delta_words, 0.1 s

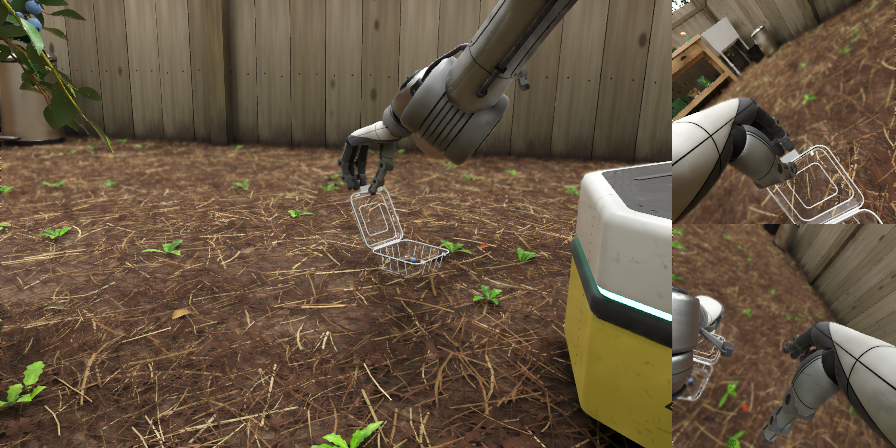R 300 61 1211, 0 100 0, -51 0 86, 104, tips 9 -10 133, 25 112 135, 7 113 135, -11 113 131. L 62 261 1225, -13 98 12, 71 17 -68, 17, tips 16 -34 134, 25 -66 136, 6 -67 135, -11 -68 132. Camera 407, 0 27 96, 100 -1 0

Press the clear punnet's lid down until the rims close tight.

R right 0 tipaway 0 L right 3 down 2 near 2 tipaway 0 close 6t500497500i500503499m500505500r500505500
